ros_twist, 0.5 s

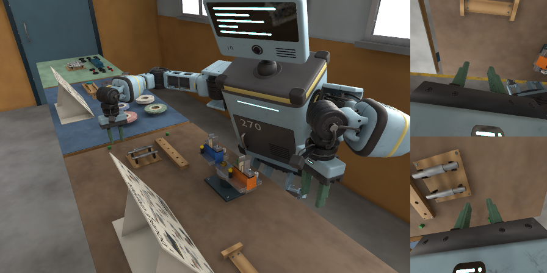R 416 -558 105, 0 0 -100, 94 -34 0, 35. L 433 319 229, 1 1 -100, -47 -88 -1, 43. Base. Camera 1026 478 701, -68 -57 -47, -63 77 -3

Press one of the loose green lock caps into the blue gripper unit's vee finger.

right_twist: {linear: {x: -0.032, y: -0.204, z: -0.075}, angular: {x: 0.00, y: 0.00, z: 0.00}}
right_gripper: {position: 0.035}
left_twist: {linear: {x: 0.000, y: 0.000, z: 0.000}, angular: {x: 0.00, y: 0.00, z: 0.00}}
left_gripper: {position: 0.043}
cmd_vel: {linear: {x: 0.000, y: 0.000}, angular: {z: 0.000}}
